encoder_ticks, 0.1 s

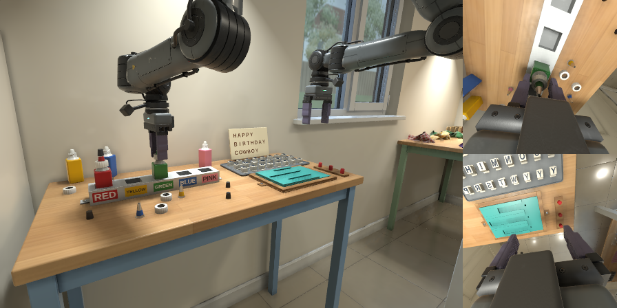R joints -38 -1 2 131 -2 -94 0, 219 -250 205, 0 0 -100, 0 -100 0, 94. L joints -9 4 17 95 -71 -83 -29, 330 304 110, 0 0 -100, -99 -12 0, 40. Torso joints 717. Base. Camera -357 476 269, 83 -51 -22, -52 -85 2
1618,2033,2066,3542,2030,984,2043,94,1945,2098,2245,3127,1245,1106,1717,40,717,0,0,2048

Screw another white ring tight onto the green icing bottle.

1618,2033,2066,3542,2030,984,2042,94,1933,2074,2258,3142,1321,1092,1794,40,717,0,0,2048
